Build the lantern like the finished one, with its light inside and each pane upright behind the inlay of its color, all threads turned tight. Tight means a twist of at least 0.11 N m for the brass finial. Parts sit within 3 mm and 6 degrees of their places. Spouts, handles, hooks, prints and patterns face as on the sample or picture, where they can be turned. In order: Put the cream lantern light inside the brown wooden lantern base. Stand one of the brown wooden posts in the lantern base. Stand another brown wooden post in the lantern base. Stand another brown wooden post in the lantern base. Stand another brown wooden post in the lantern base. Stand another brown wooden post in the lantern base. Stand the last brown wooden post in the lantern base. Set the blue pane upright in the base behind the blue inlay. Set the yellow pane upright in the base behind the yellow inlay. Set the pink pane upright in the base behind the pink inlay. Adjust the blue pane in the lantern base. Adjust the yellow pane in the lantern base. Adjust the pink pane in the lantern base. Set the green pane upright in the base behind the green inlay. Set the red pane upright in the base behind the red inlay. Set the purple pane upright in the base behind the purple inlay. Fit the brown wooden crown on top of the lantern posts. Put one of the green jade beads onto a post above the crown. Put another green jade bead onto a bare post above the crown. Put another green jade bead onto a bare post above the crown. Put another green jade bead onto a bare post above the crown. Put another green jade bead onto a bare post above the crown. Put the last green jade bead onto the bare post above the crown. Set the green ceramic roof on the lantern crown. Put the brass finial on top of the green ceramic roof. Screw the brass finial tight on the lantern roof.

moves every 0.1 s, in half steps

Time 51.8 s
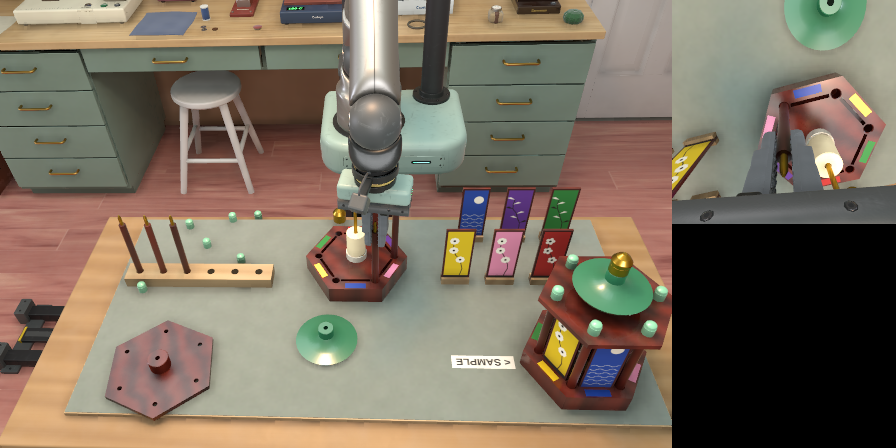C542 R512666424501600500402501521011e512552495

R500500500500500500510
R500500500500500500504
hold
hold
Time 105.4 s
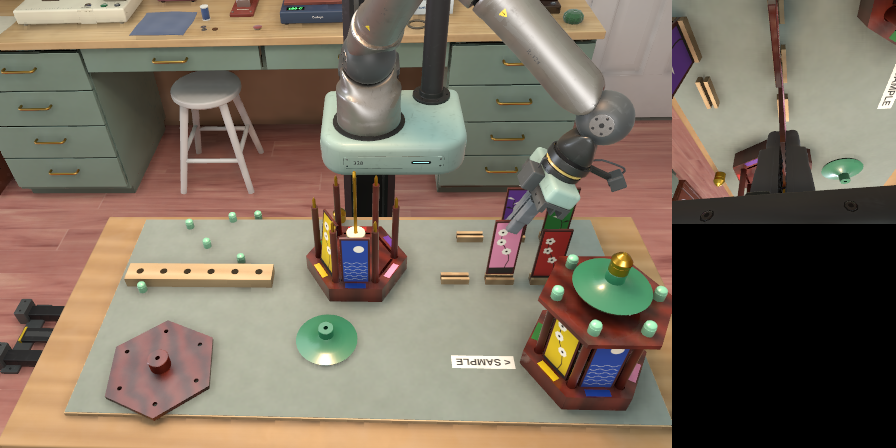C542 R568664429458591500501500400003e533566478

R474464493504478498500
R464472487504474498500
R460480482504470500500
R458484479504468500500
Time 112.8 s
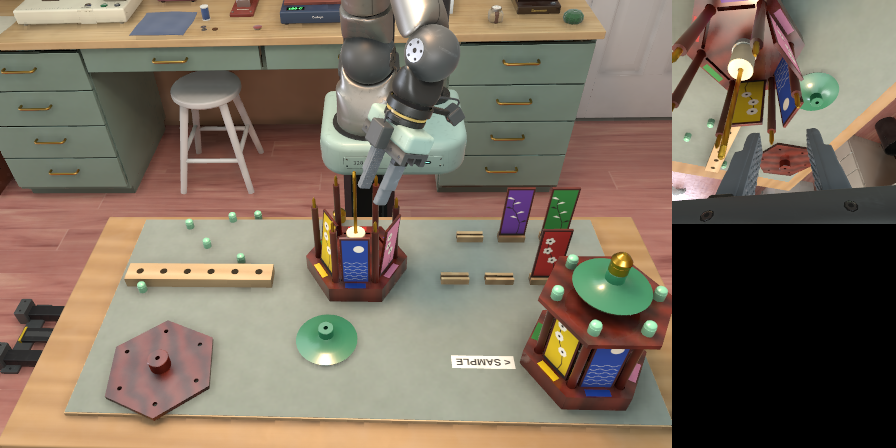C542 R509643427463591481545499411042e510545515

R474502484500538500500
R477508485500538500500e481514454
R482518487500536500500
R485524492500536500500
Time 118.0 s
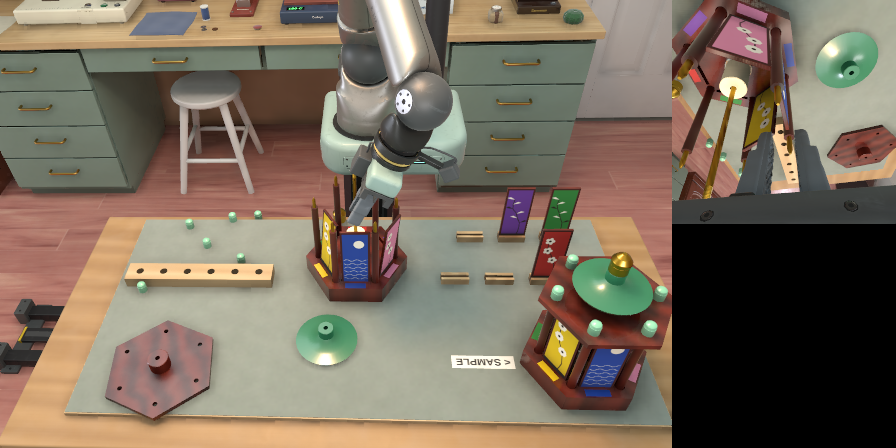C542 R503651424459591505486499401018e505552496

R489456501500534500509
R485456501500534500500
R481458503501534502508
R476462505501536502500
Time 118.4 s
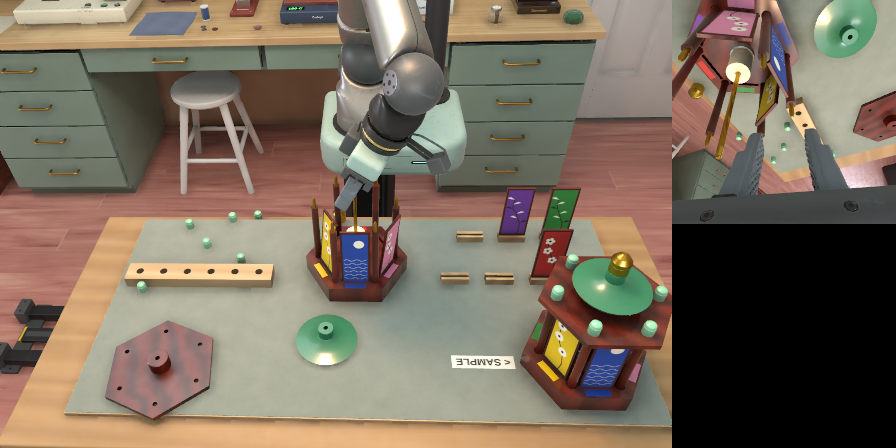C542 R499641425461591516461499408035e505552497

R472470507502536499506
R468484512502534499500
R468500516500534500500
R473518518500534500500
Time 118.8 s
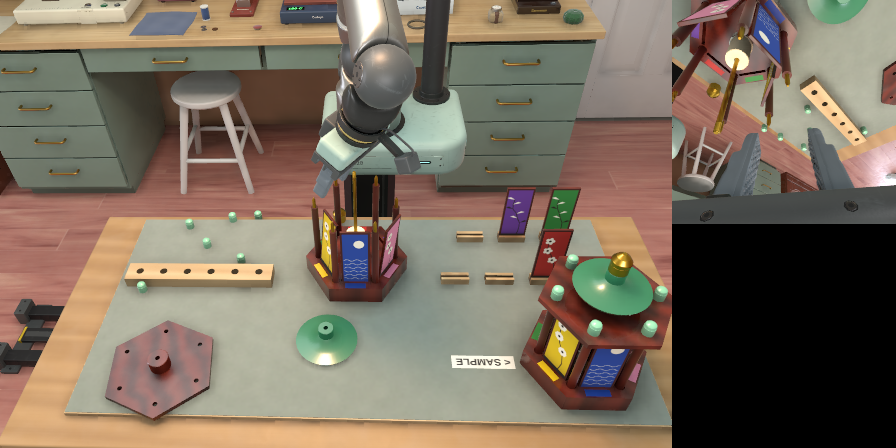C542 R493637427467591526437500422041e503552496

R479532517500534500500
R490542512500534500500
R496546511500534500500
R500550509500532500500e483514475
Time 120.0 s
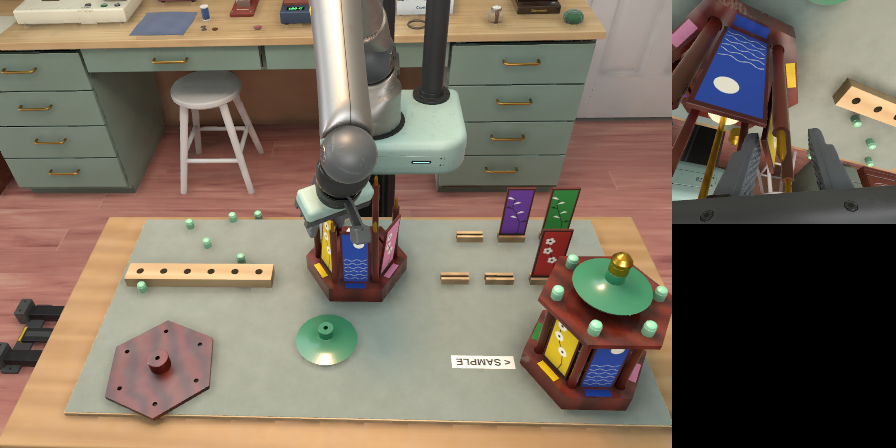C542 R490664431480591537412500453041e497560484

hold
hold
hold
R501500502
R499500503500500500460
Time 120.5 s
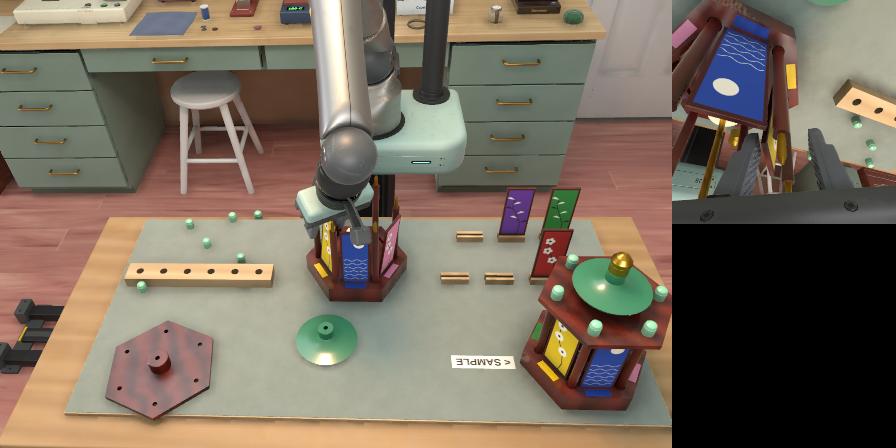C542 R490665432480591537412500453041e497560484

hold
hold
hold
hold
hold
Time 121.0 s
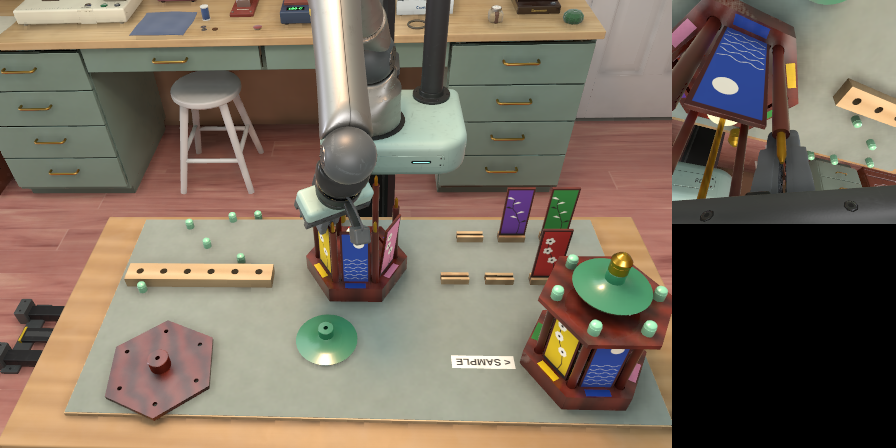C542 R490665432480591537412500453003e497560484

R500500500500500500507
hold
hold
hold
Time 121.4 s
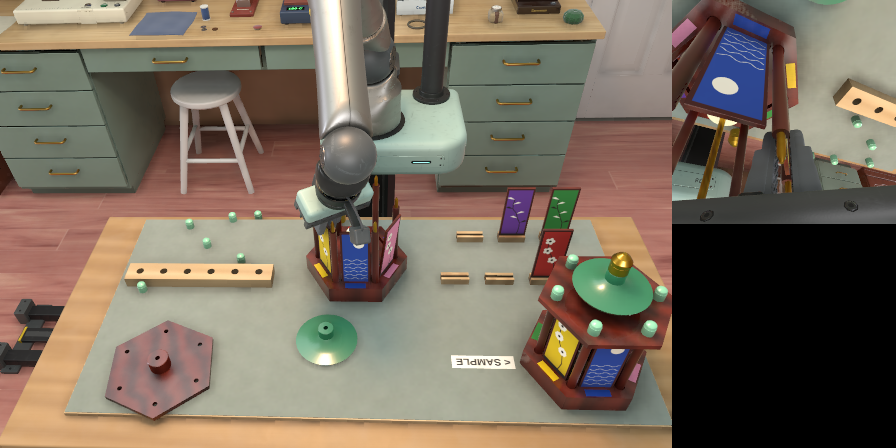C542 R490665432480591537412500453010e497560484

hold
hold
hold
hold
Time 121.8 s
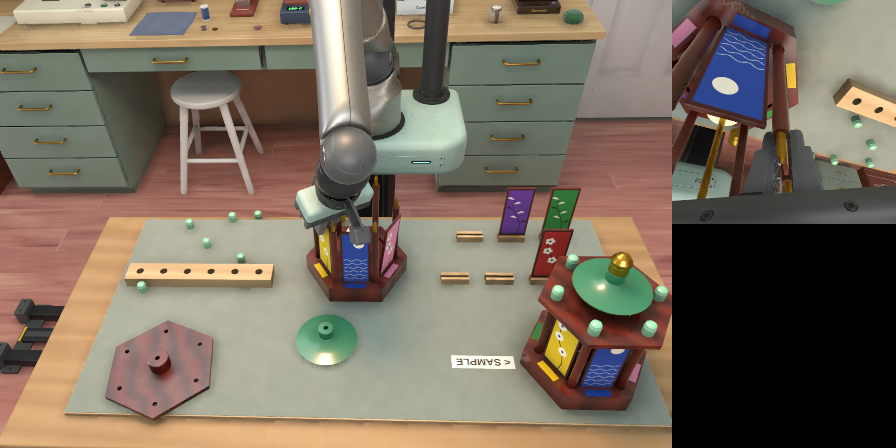C542 R490665432480591537412500453010e497560484

R500494500
R500488500
R500484500
R500484500
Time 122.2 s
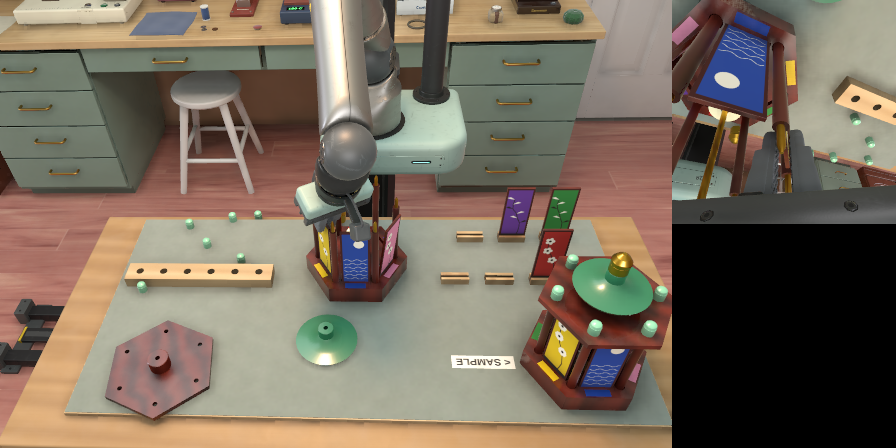C542 R490662432480591537412500453010e498559485

R500484500
R500484500
R500482500
R500478500
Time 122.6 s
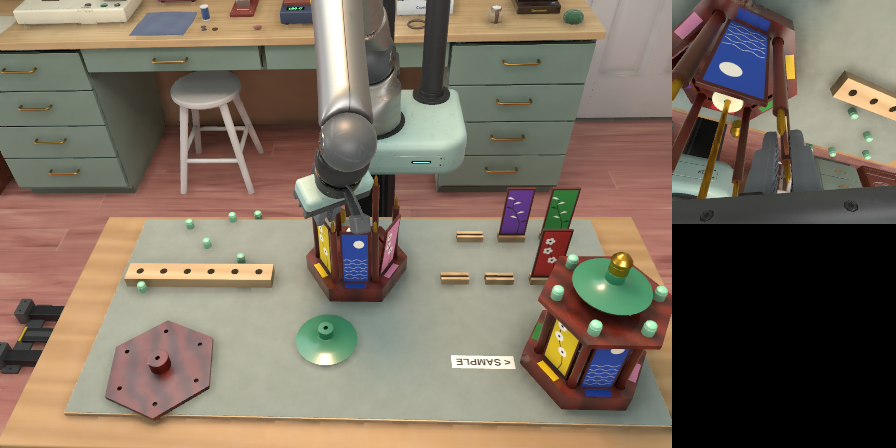C542 R490659432480591537412500453010e498558487

R503464501500506500500
R506452499500514500504
R512448496500522500500
R517452494500530500510
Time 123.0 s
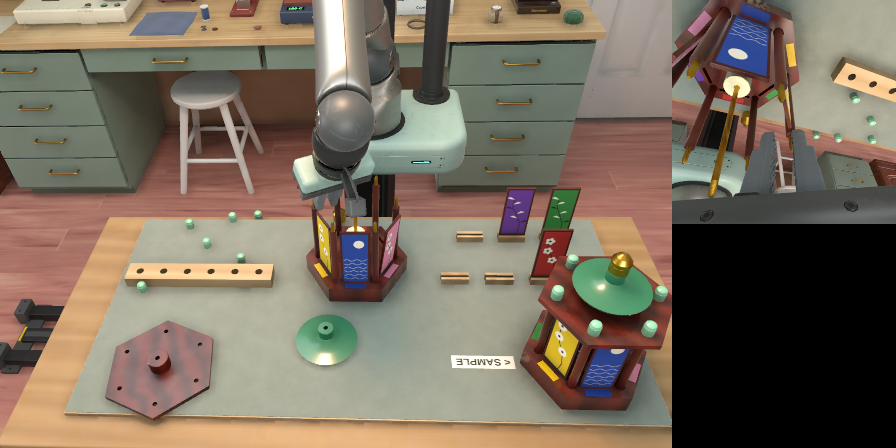C542 R492649431484591539407500462014e499556490

R523456493502536499500
R531460491502538499509
R537468488500536500500
R541474488500536500508
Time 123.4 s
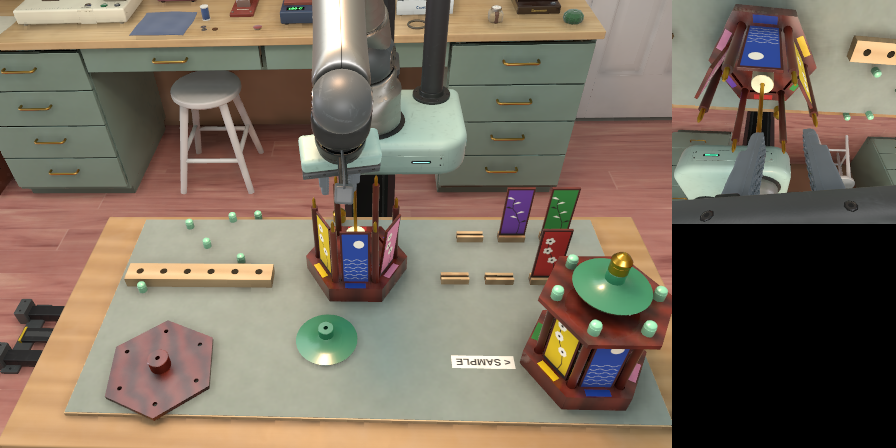C542 R498640429495591542401500489032e500556490

R546482490500536500500
R548494494500536500500
R546508502500538500500
R541520506500538500500
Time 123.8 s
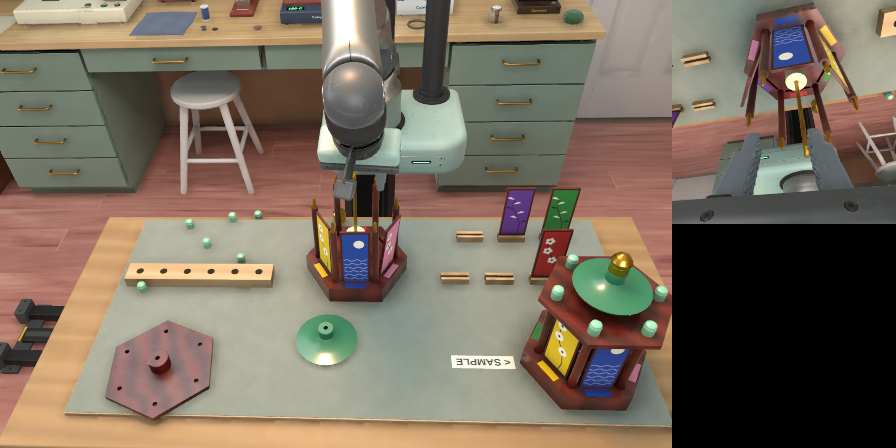C542 R508639428507591541402500518040e502556489

R533530508500536500500
R527540509502536499503
R520550508500534500500
R513554507500530500500
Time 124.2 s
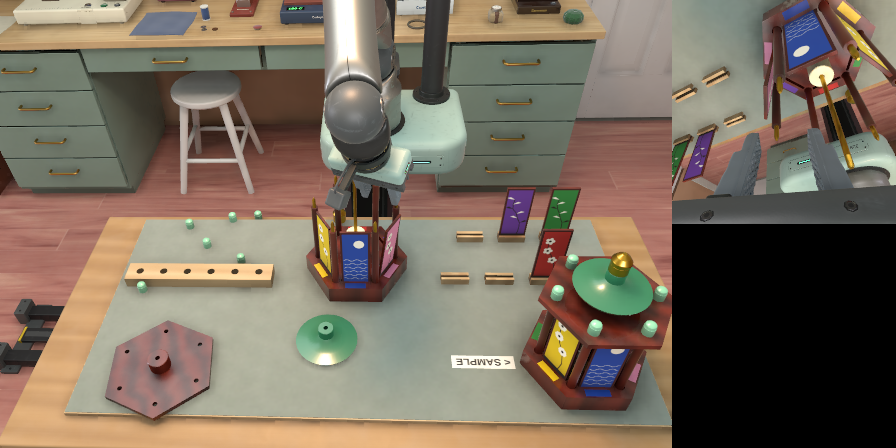C542 R515647430518591538410499544040e503556489

R507556505500520500500
R504558500499512498500
R503554501
R500544500
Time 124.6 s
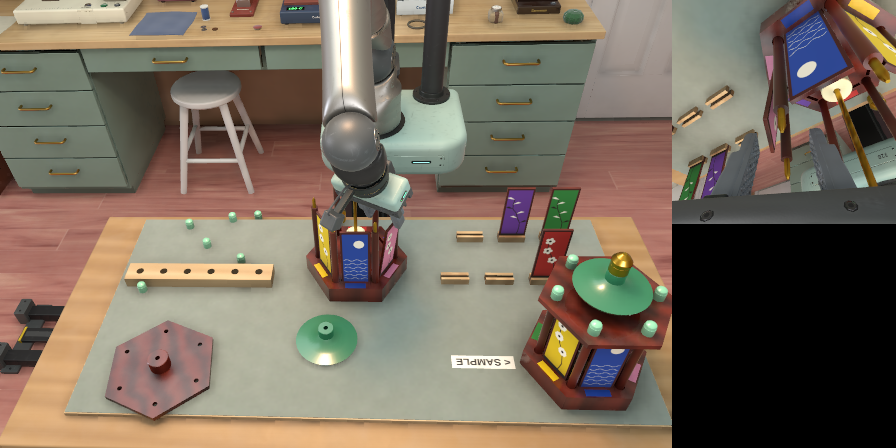C542 R516660431523590536415500553043e502558486

R500530500
R500518500
R500508500
hold
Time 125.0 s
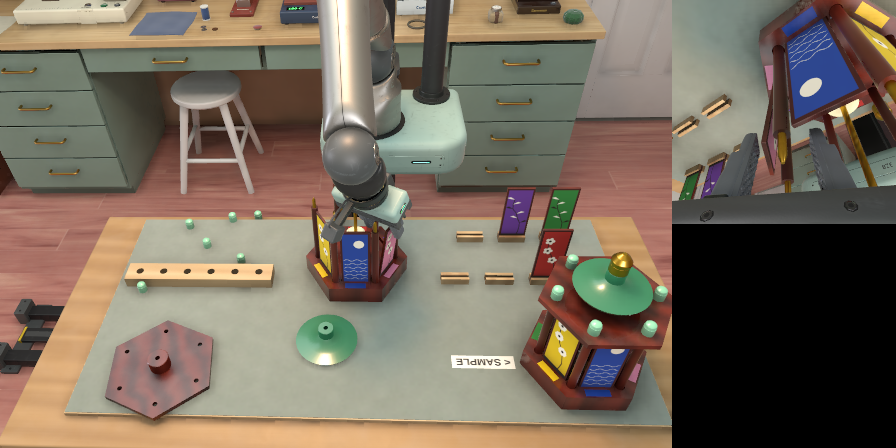C542 R516665430523591536415500553043e501559483

hold
hold
R498500501
R499500503498500501460
R499500503498500501460
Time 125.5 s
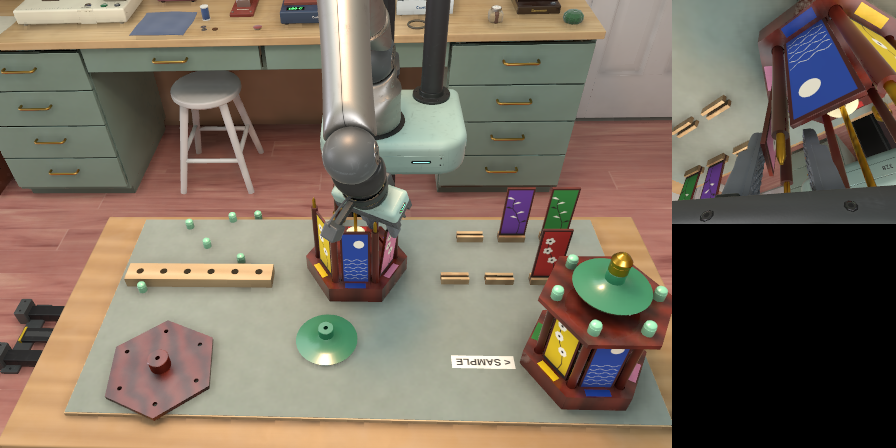C542 R516665431522591535415500553017e501559484

R500500500500500500468
hold
R500500500
hold
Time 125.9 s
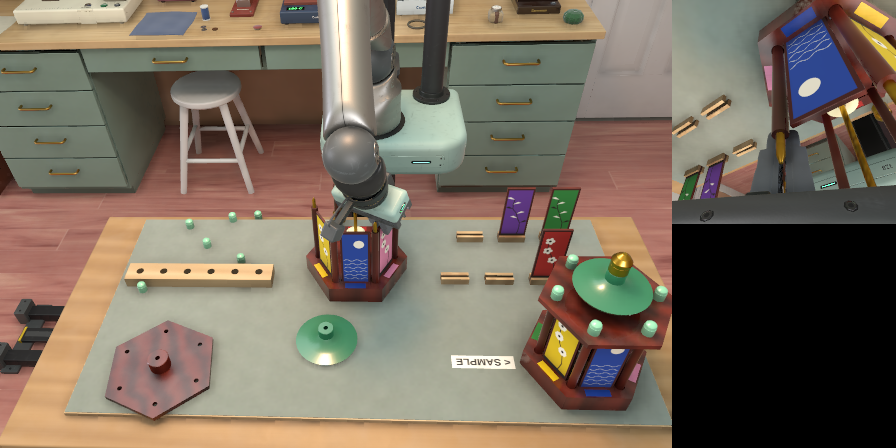C542 R516665431522591535415500553003e501559484

hold
hold
R500500500500500500510
R500500500500500500507e493502499
hold
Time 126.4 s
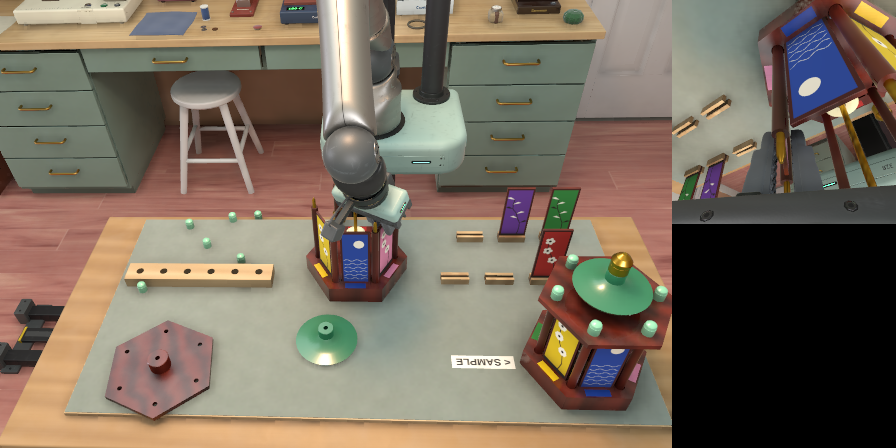C542 R516665431522591535415500553010e501559484

hold
hold
hold
hold
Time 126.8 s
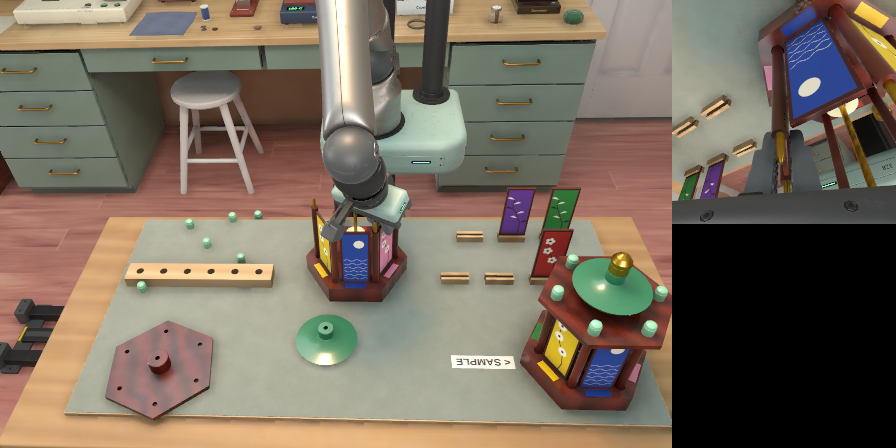C542 R516665431522591535415500553010e500559484

hold
hold
hold
R500494500
R500488500
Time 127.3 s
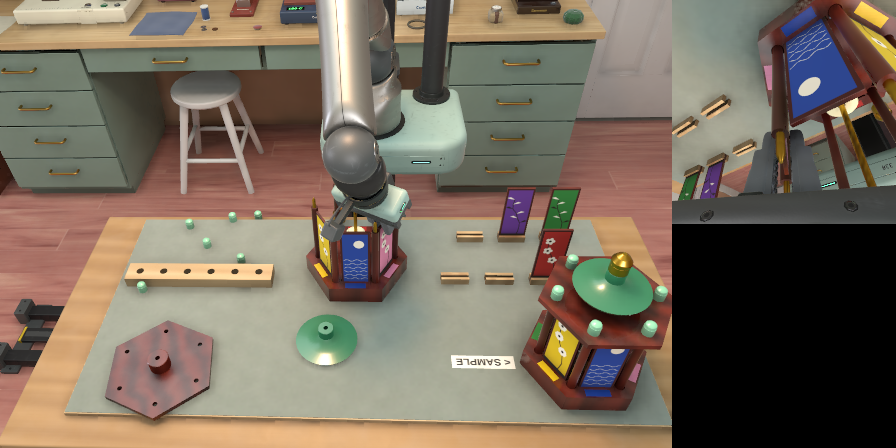C542 R516664431522591535415500553010e501559484

R500486500
R500486500
R500484500
R500484500
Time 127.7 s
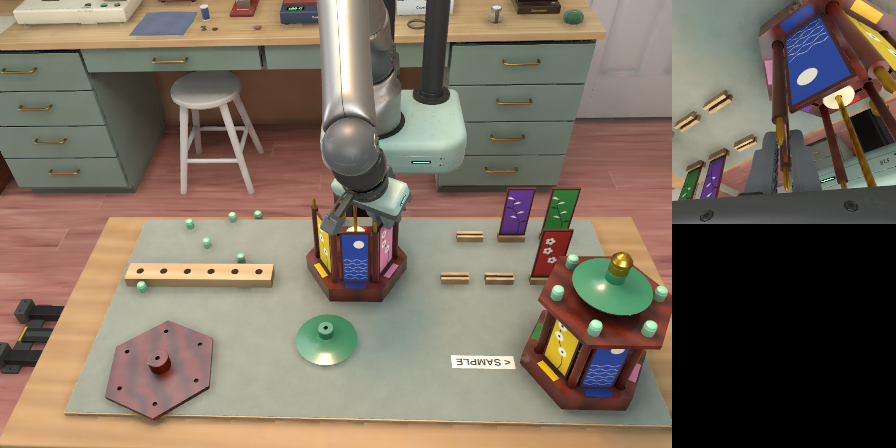C542 R516661431522591535415500553010e501558486

R500482500
R502478499
R508462503500504500500
R518448504500510500500
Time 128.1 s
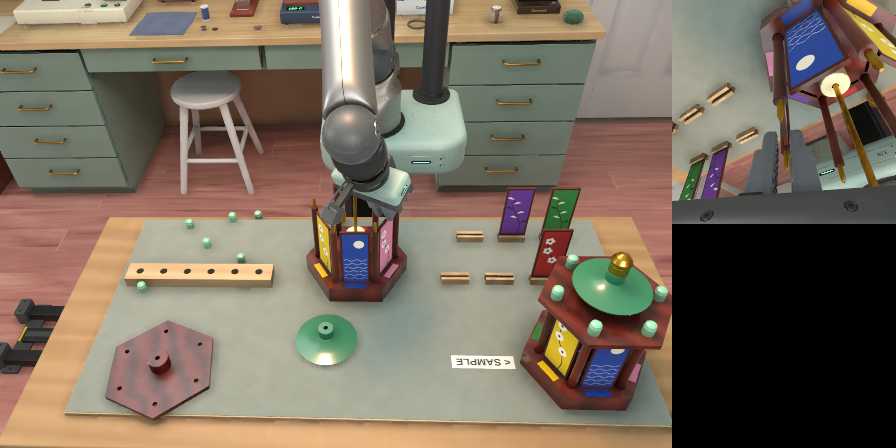C542 R517655431523591535416500554010e502556489

R538442510500518500500
R561446514500526500504
R581460520502532499500
R594476522502534499503
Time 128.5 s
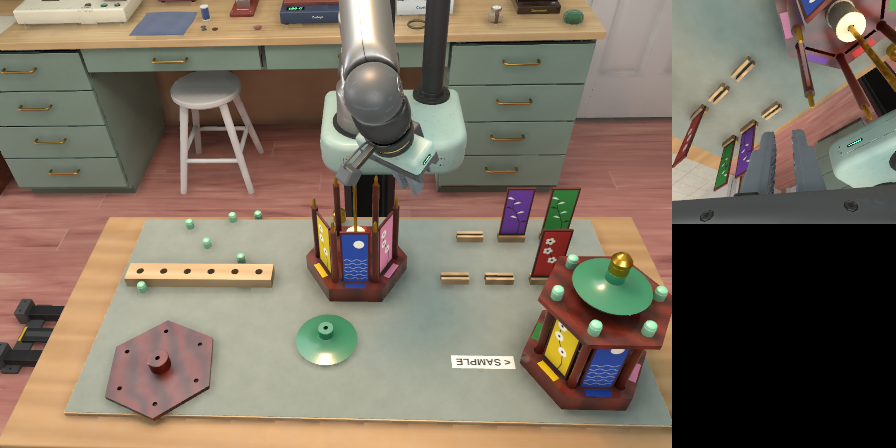C542 R529644434529591530427500569014e506551497

R601494523500536500500
R603506527500536500504
R603516527500536500500
R600520526500536500500
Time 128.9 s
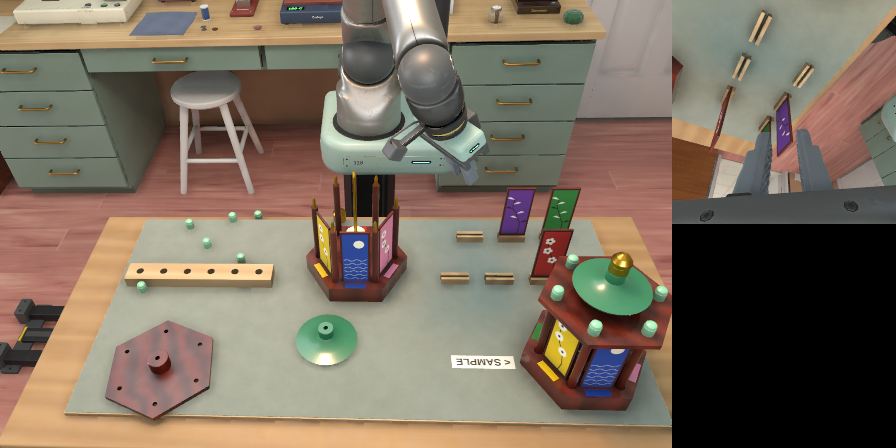C542 R552644439536591522449500586021e512548504

R599522528499536498500
R598524531499536498500
R597524532500536500500
R595524533500536500500
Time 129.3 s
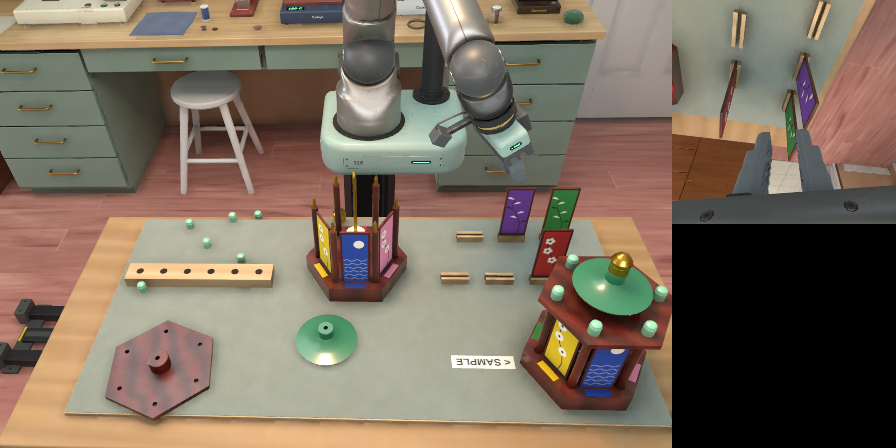C542 R574650446540591511474500597021e517547508

R593528534499536498500
R589532534499534498500
R578538530500528500500
R561540523500520500500
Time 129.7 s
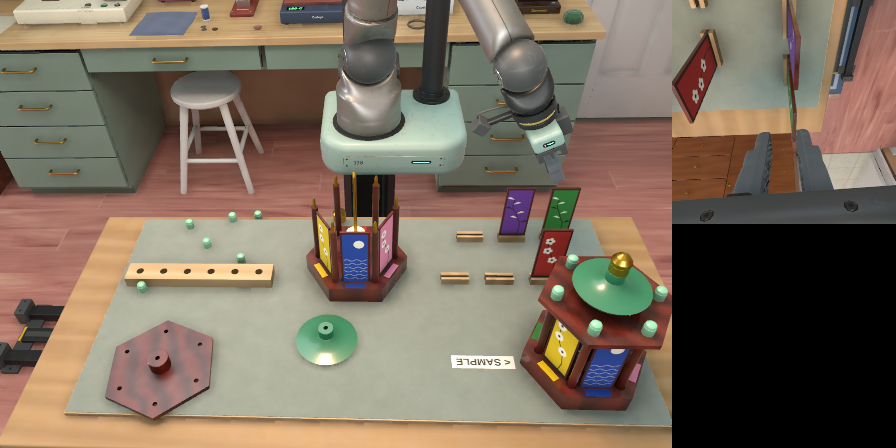C542 R593657453542591500499500600021e523548508

R537532515
R518520509500504500500
R506510504
R500504500
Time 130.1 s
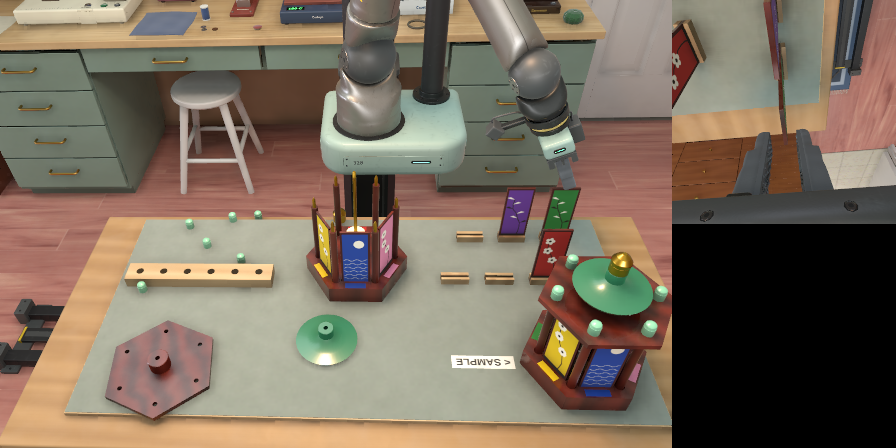C542 R599662456542591498504500600021e527549505

hold
hold
R500508500499498498500
R500518500
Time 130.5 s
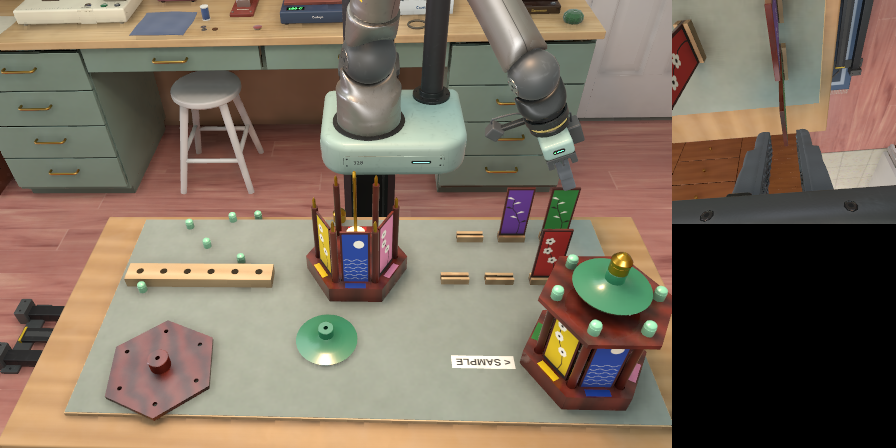C542 R599663456542591498504500600021e526549505

R500530500
R501534502500498500500
R500528500
R500516500
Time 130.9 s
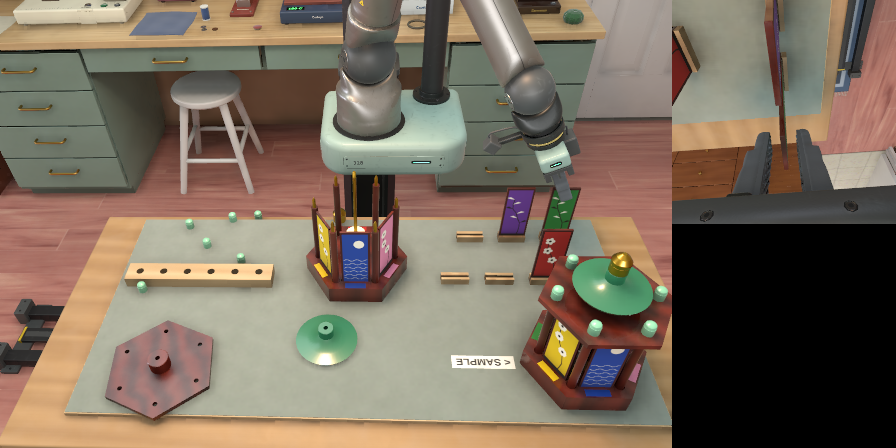C542 R599669456542591499502500600021e528551500

hold
R500502500
R500500500500500500479
hold
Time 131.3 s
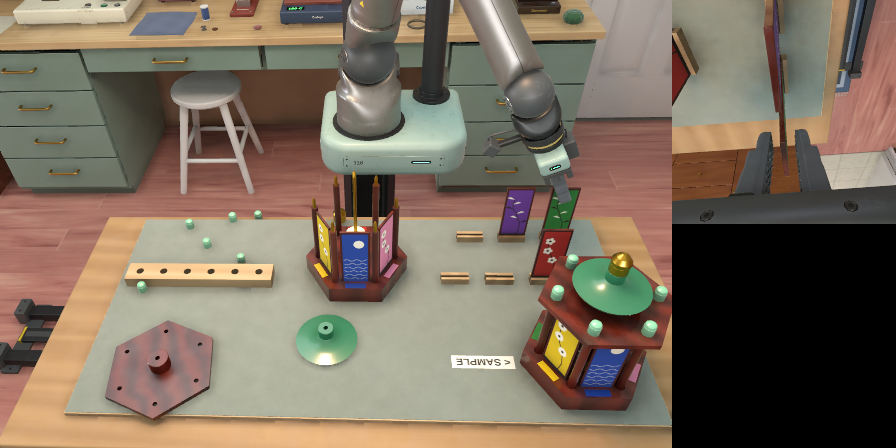C542 R599670456542591499502500600004e528552499

hold
hold
hold
R500494500
R498486501
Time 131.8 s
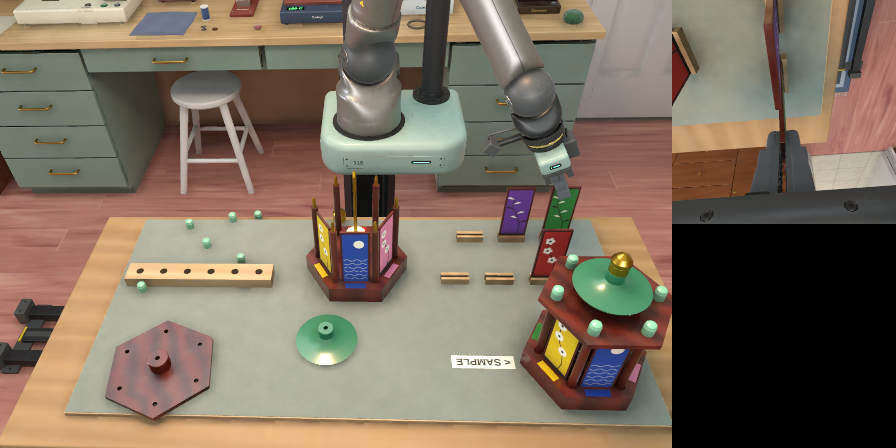C542 R599669456542591499502500600003e528551500

R496474502
R492466506500498500500
R475466517500494500500
R452470529498488501500
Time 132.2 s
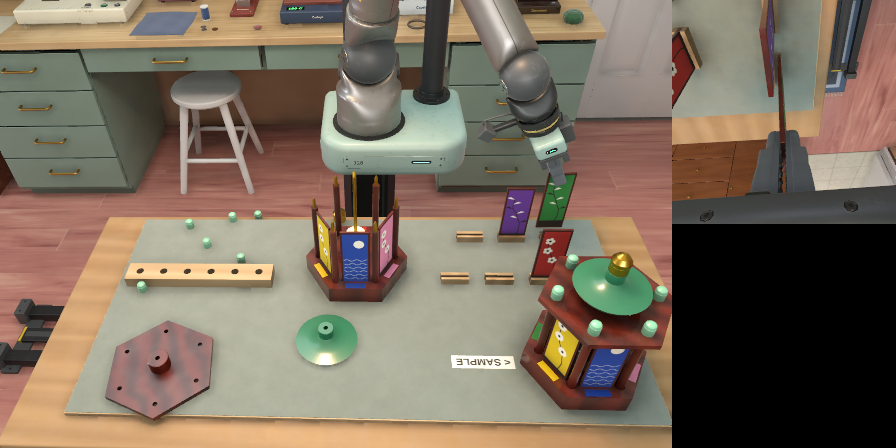C542 R594662458542591500499501600003e525549506

R429476536498482501500
R412484540498476501500
R402488536496474502500
R395490532496474502500
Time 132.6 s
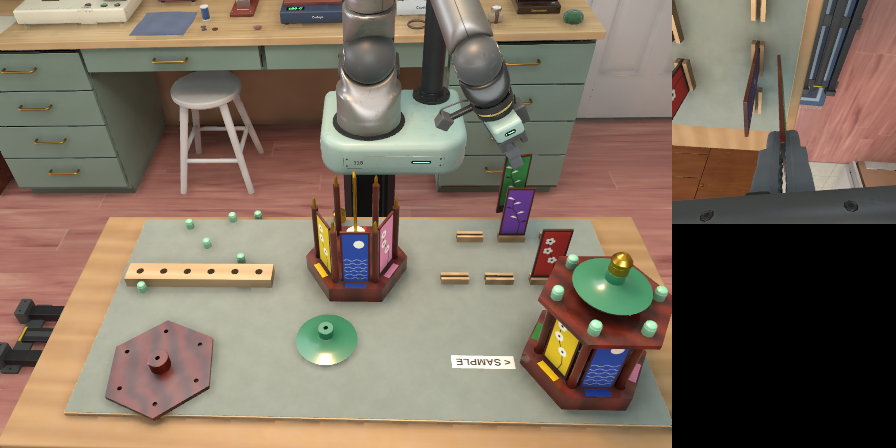C542 R575659467542591504482504598003e518544520

R392492530498474501500
R391492523498474501500
R390490517496474502500
R390492513496472502500
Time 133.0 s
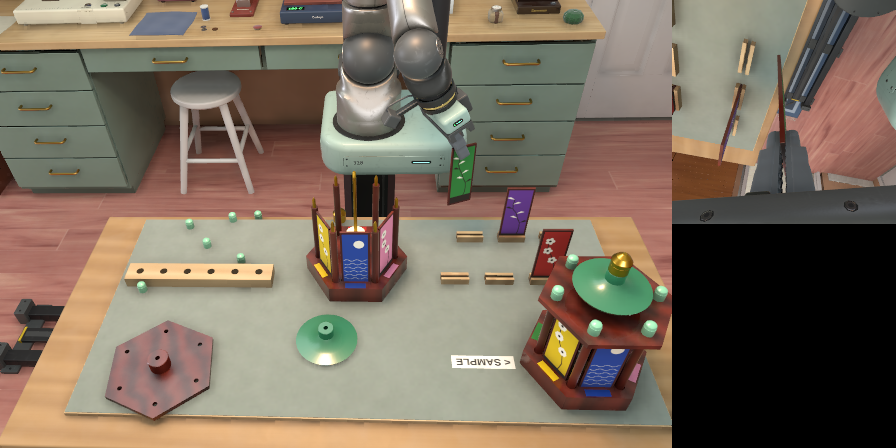C542 R551656471540591510463506593003e514543531

R388492509496472502500
R387492507496474502500
R387490503497474499500
R387492498497474499500
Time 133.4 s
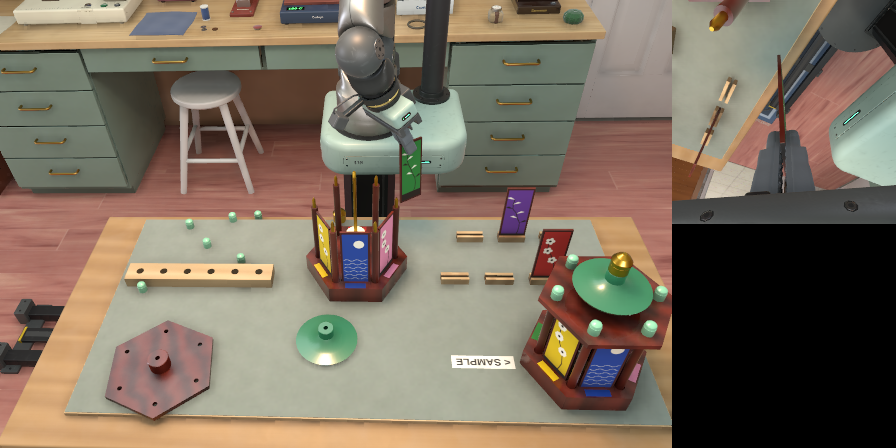C542 R526654473539591515445509583003e512543533

R388494491496474502500
R389492489496472502500
R388494482498472501500
R389498475497474499500
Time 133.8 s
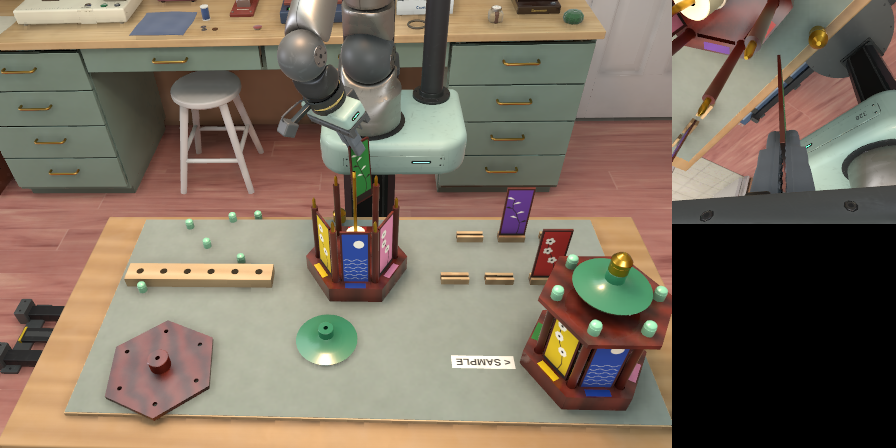C542 R502653470535591520429512570003e509543526

R393502466497474499500
R402506457497474499500
R427512447497478499500
R455520442498482501500
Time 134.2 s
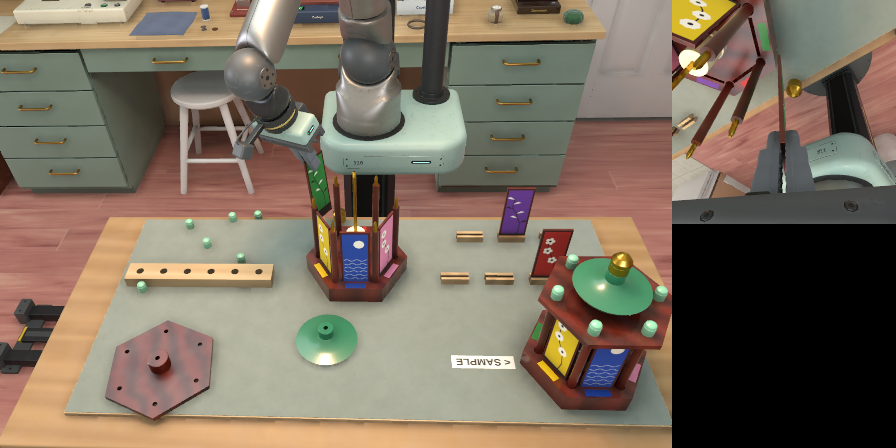C542 R484654460533591524419514556003e501547511

R492524444498488501500e477520449
R517526449498494501500
R522518464498498501500
R521512478
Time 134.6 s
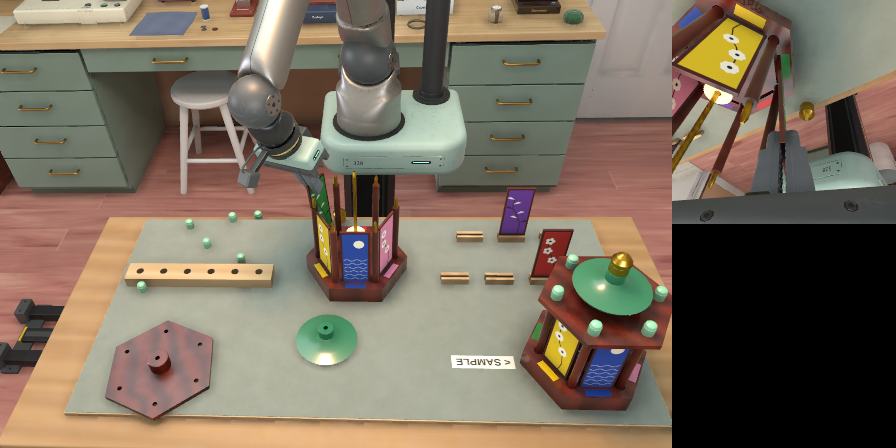C542 R487659451531592525416514552003e498550502

R512506492
hold
hold
hold
R498504501496500502500
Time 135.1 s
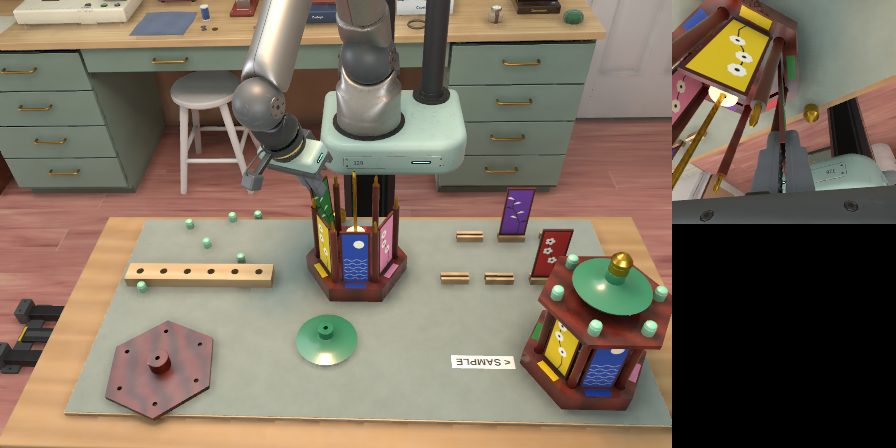C542 R488660450531592525416514552003e498551501

R497508504495500503500
R497510504495500503500
R498510501
R503506496
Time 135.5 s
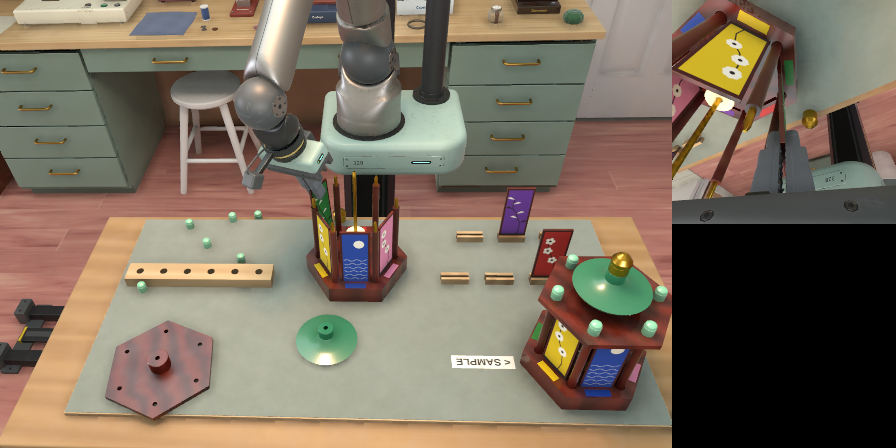C542 R487661451530593522416515552003e498550502

R508504494
R511504499
R508502507
R502504499507500496500
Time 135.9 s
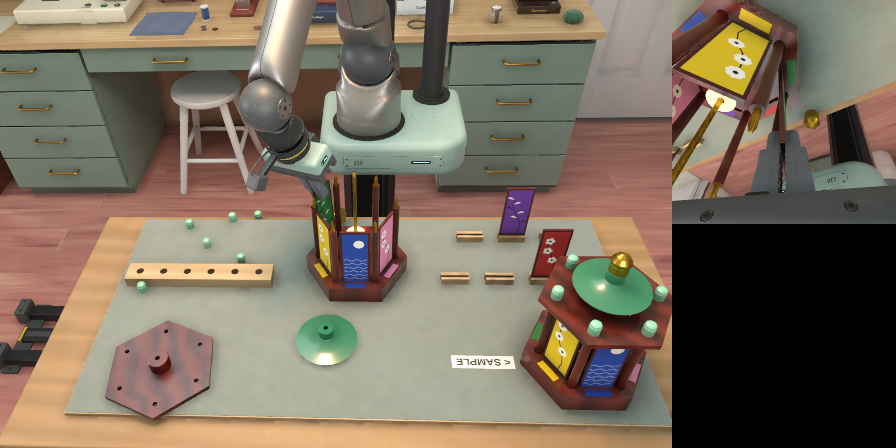C542 R489662451529593522415514552003e499550502

R497504486516500496500
R501506484519500502500
R507504487512500510500
R511504490508500512500
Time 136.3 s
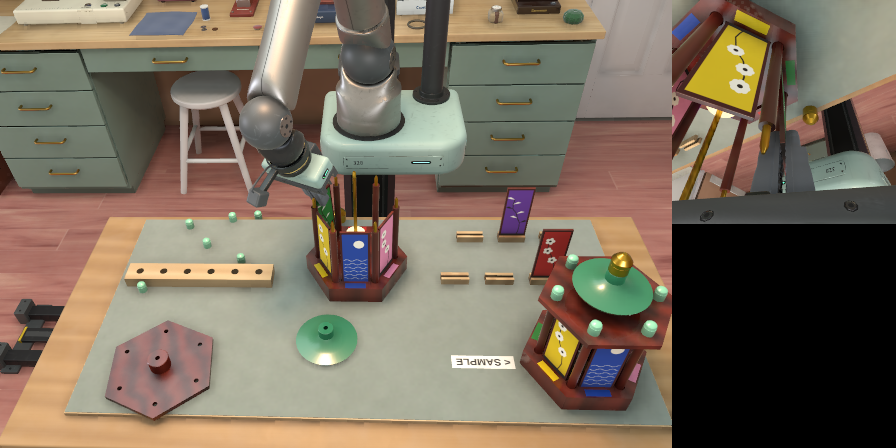C542 R489663448527591533415506553003e498553495

R509506491507500510500
R504508496
R502508499501500502500
hold
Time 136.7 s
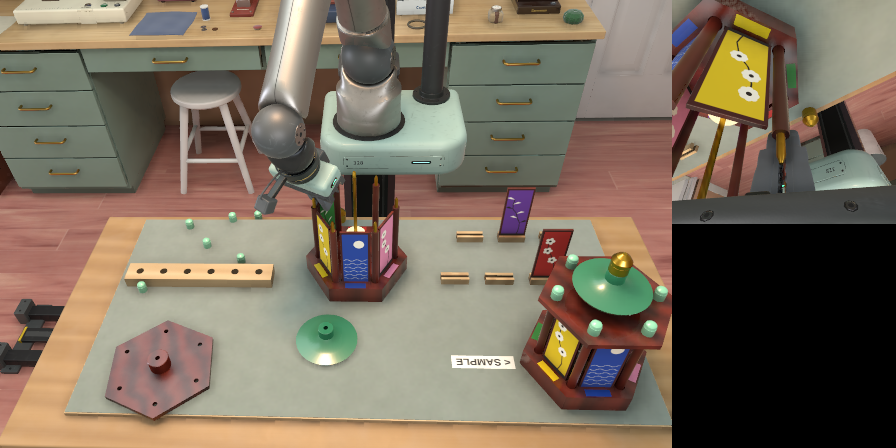C542 R490665447523591536415500553003e499555492

R500502500
hold
hold
R500502500500500500510
R500502500500500500507
